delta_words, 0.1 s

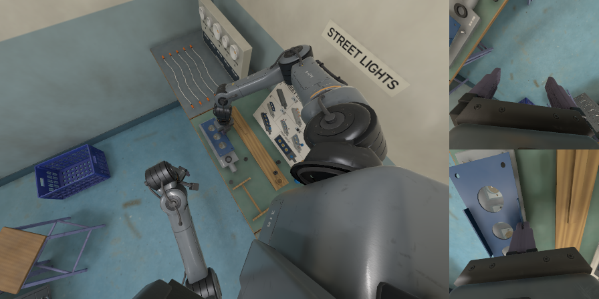R -4 833 420, 0 100 0, 87 0 50, 2. L -184 669 90, 0 100 0, -42 0 -91, 94. Base. Camera 1725, 0 94 35, 100 0 0

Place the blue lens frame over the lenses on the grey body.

R left 11 down 18 away 15 cw 1 close 2 L right 0 B500500500
